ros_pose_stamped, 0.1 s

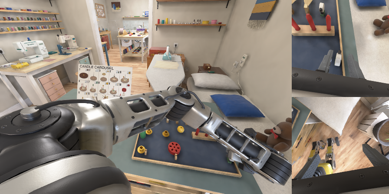R 300 -320 454, 0 0 -100, 0 -100 0, 110. L 561 32 69, 60 29 -75, 44 -90 0, 38. Base. Head 50 34. Camera 97 68 538, 53 63 -56, 77 -64 0
right_pose: {position: {x: 0.3001, y: -0.3199, z: 0.4544}, orientation: {x: 1.000, y: 0.000, z: 0.000, w: 0.000}}
right_gripper: {position: 0.1100}
left_pose: {position: {x: 0.5613, y: 0.0317, z: 0.0692}, orientation: {x: -0.911, y: -0.209, z: -0.348, w: 0.080}}
left_gripper: {position: 0.0379}
base: {forward: 0.0000, left: 0.0000, turn_left: 0.000}
head: {pan: 0.871, tilt: 0.593}

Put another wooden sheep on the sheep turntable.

right_pose: {position: {x: 0.3001, y: -0.3200, z: 0.4544}, orientation: {x: 1.000, y: 0.000, z: 0.000, w: 0.000}}
left_pose: {position: {x: 0.5605, y: 0.0323, z: 0.0602}, orientation: {x: -0.911, y: -0.209, z: -0.347, w: 0.080}}
left_gripper: {position: 0.0259}
